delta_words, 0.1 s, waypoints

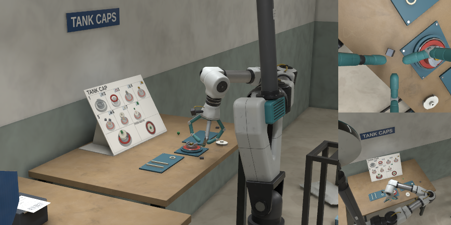R 136 687 2053, -17 97 17, 8 -16 98, 31, tips 0 -22 168, 19 11 168, -19 10 168. Base. Camera 731, 0 25 97, 100 0 0

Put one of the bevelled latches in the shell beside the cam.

R right 6 down 14 near 17 tipaway 1 ccw 6 tipright 1 close 1t500500500i500500500m500500500 B499500500
